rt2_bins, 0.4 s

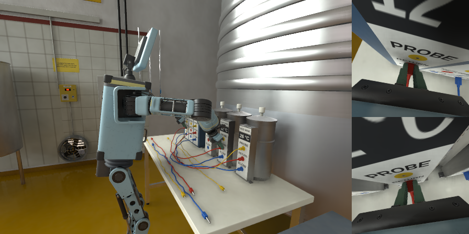R 602 -180 133, 56 0 -83, -1 -100 0, 15. L 603 429 131, 56 0 -83, 1 -100 1, 15. Base. Camera -92 -1095 546, 35 92 -18, 93 -36 1

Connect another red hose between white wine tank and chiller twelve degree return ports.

0 128 128 128 128 127 128 193 128 128 128 128 128 129 193 128 128 128
